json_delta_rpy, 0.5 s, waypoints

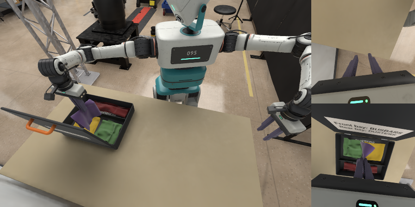R 306 -565 216, -1 0 -100, -37 -93 0, 4. L 505 303 152, 0 0 -100, -100 -1 0, 40. Base. Camera 746 -230 780, -61 4 -79, 10 99 -2

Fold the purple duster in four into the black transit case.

{"right": {"position": {"x": -33.9, "y": -87.4, "z": -10.7}, "rotation": {"roll": -0.5, "pitch": 0.0, "yaw": -0.1}, "grip": 0.00}, "left": {"position": {"x": 0.1, "y": 0.0, "z": 0.2}, "rotation": {"roll": 0.1, "pitch": 0.0, "yaw": 0.0}}}
